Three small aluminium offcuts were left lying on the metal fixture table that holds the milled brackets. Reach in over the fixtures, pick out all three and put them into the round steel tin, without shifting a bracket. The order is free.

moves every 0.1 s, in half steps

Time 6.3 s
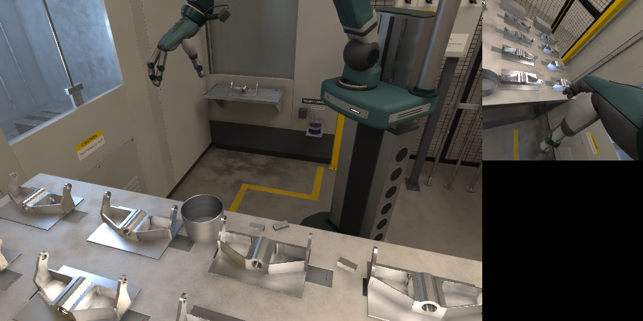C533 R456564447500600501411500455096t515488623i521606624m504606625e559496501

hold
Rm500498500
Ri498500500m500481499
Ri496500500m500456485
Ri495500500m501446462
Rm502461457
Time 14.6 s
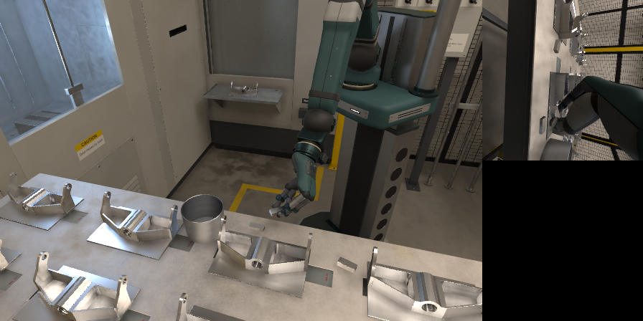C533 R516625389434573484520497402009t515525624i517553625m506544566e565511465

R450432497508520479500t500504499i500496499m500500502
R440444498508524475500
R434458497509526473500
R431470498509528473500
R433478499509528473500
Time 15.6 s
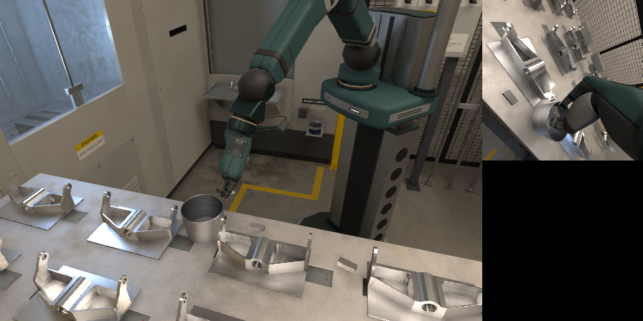C533 R484611389474595519474512404008t515525625i517553625m506544568e554515469

R425496501505528481500m500500499
R431502502505524485500
R445510503504518489500i501494498
R459518505503514492500t501505499i501495498
R477514504501508496500m500500501
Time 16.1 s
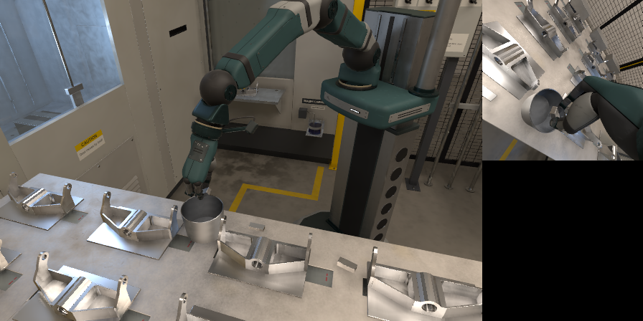C533 R471613390490596526460520411008t515525625i517552625m506544567e543529465

hold
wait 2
R500500500
hold
hold
R502518500
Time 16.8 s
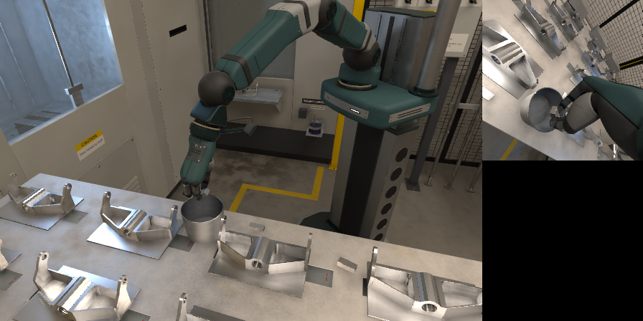C533 R470613390490596525459519411008t515525625i517552625m506544568e543530465

R502538500
R502554500
R500554500
R502550502
R500540500
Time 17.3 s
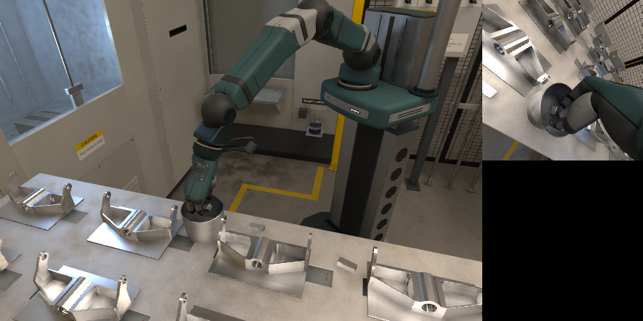C533 R471626390490596525459519411008t515525625i517552625m506544568e541535463

R500530500
R500520500
R500510500
hold
R500500500
hold
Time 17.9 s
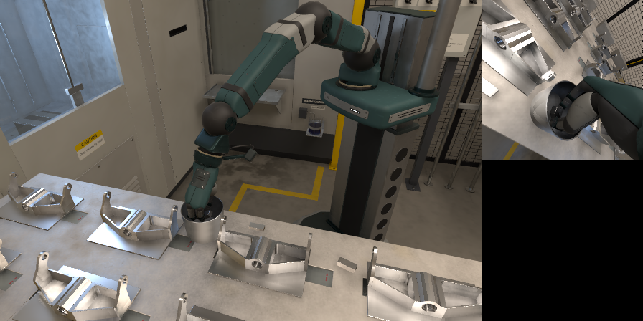C533 R471630390490596525459519411008t515525625i517552625m506544568e540537462

Rt501504499i500496499
Rt500501500i500499500
Rt500499500i500501500
Rt500497500i500503500
Rt500495500i500505500
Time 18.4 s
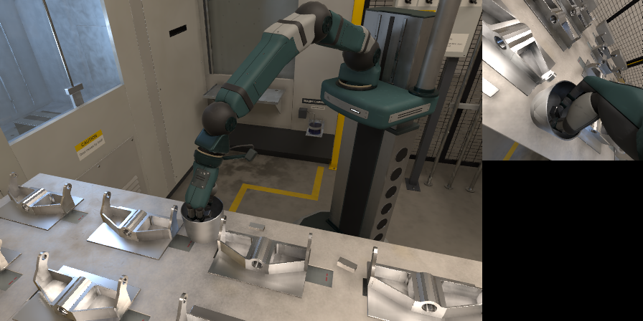C533 R471630390490596525459519411011t515523625i517555626m506544568e540537462

Rt500497500i499512500m500500503
Rt500502500i499510500m500500502
Rt500506500i499506500m500500502
Rt500506500i499502500m500500502
Rt500504500m500500502
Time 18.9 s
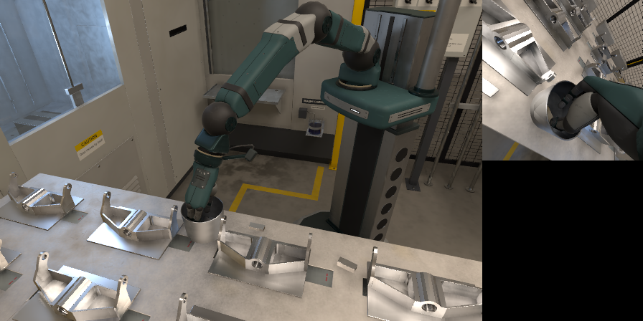C533 R471630390490596525459519411013t515526625i516565626m506544571e540537462

Rm500500502
Rt500501500m500500502
Rm500500502
R500496500
R502474500m500500501
R508448499
R529430495492508499500
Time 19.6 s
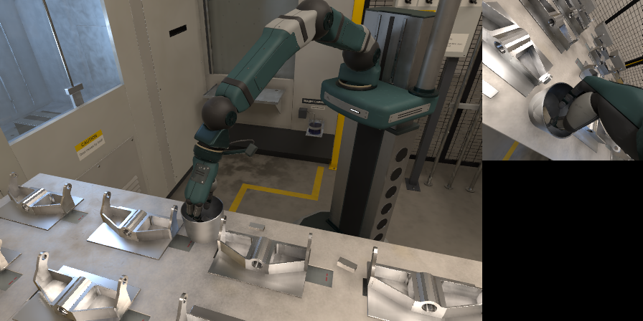C533 R471625390490596525459519411012t515528625i515565626m506544574e541534463

R552428491484516497500
R569444488481522495500
R575466487477524492500
R571486488475526492500
R567494487475526490500
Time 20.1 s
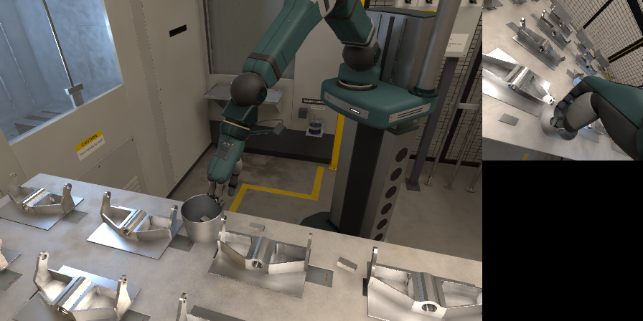C533 R487613386497600509444506418012t515528625i515565626m506544574e552517468

R565500489475526490500
R563502489476524488500
R561502490476524488500
R558502492474522487500
R556502492474522487500
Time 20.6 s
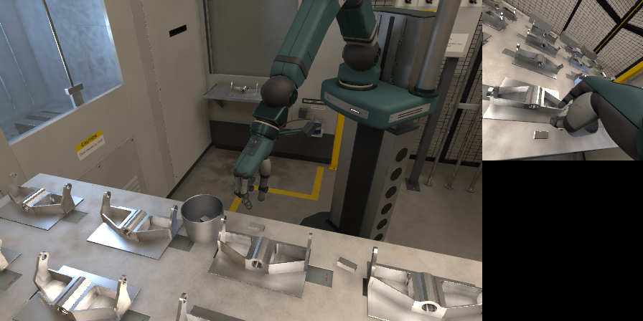C533 R503613383507599486427495432012t515528625i515565626m506544574e559510470

R558504492474522485500
R559504490474520483500
R559504490474520483500
R559504490472518483500
R563506489473518481500
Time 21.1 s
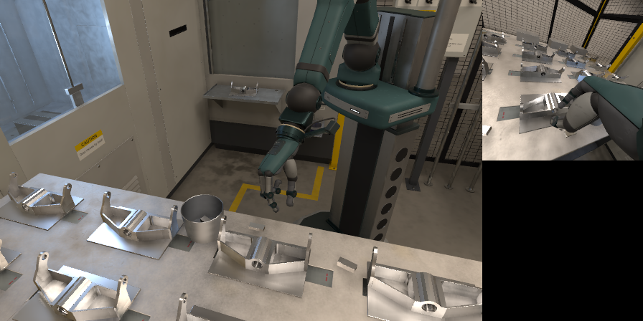C533 R518614380515591461415492448012t515528625i515565626m506544574e565507471

R567508487473516479500
R571510486473514479500
R574514484475510479500
R574518482477508480500
R560522482483504483500
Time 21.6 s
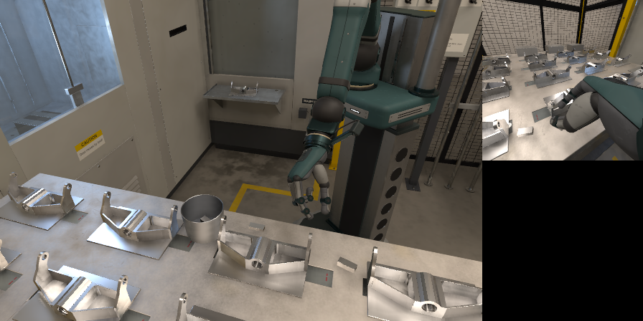C533 R536616375525576440409497459012t515528625i515565626m506544574e570507467

R543522485488502488500
R524514490
hold
hold
hold
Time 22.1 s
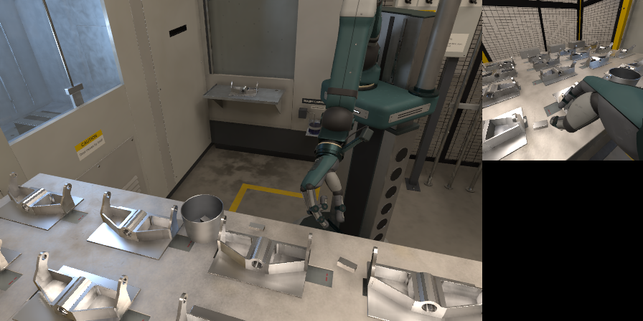C533 R542619373528571436408500460012t515528625i515565626m506544574e571510464

hold
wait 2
R506516487500498500500t500494500i500507500
R513532472498496500500
R519544461498494500500
R520546457500494500500
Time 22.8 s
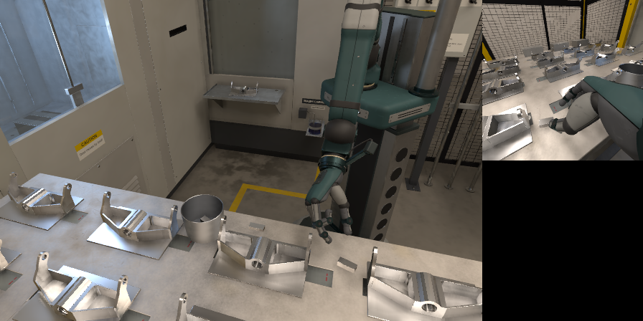C533 R545625367530571436410500457021t515522625i515572626m506544574e571514459

R519546461500494500500
R516542468
R510536477498498500500
R507530483500498500500
R506524491500498500500
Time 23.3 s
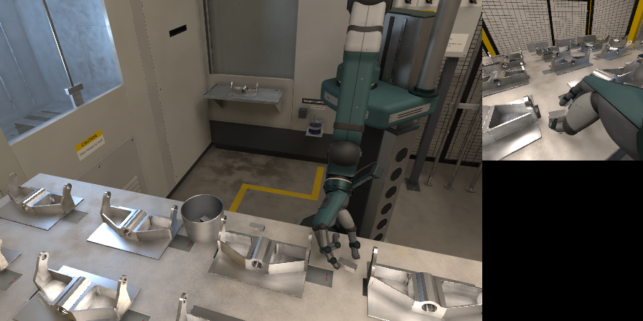C533 R548635360532571437411500454021t515522625i515572626m506544574e571524451

R503518494
R500510498
hold
Rt499499500
hold
Rt499506500i500494500
hold
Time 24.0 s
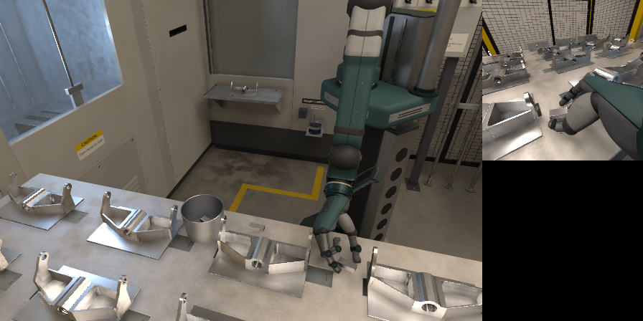C533 R548637360533570437411500454020t516522625i516571626m506544574e571526450

Ri500494500
Rt499506500i500494500
Ri500494500
Rt499505499i500493499
Rt499506499i500491499
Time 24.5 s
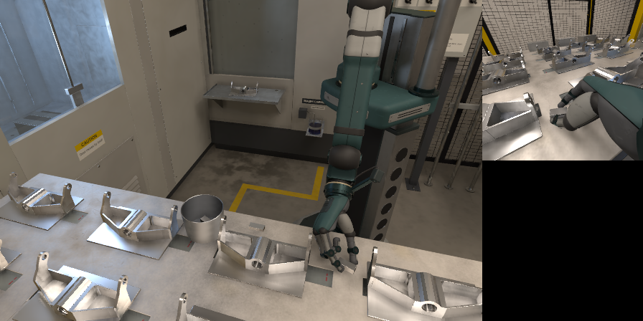C533 R548637360532570437411500454008t516531625i516563626m506544574e570526450

Ri500493500
Rt499501499i500498499
Rt500505498i501494497m500500498
Rt500506498m500500497
Ri501494498m500500497
